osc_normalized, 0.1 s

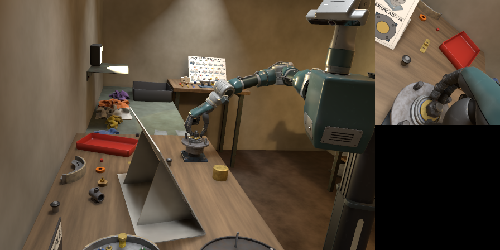R 495 -275 120, -1 0 -100, 95 30 -1, 34, tips 14 23 124, 24 71 126, 6 71 125, -10 40 66, -22 39 60. Base. Camera 342 1031 555, 14 -95 -29, -98 -17 8

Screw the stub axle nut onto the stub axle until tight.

[0.000, 0.000, 0.000, 0.001, -0.011, 0.207, 0.29, 0.000, 0.000, 0.000, 0.000, 0.000, 0.000, 0.000, 0.000, 0.000, 0.000, 0.000, 0.000, 0.000, 0.000, 0.000, 0.000, 0.000, 0.000]
